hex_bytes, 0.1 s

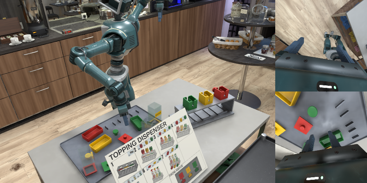R -110 749 975, 12 99 3, -22 0 98, 47. L 162 401 1862, 0 100 0, -18 0 -98, 110. Base. Camera 831, -3 50 86, 100 6 0

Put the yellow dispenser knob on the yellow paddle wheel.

80080080080080080092F80080080080080080000076874A801
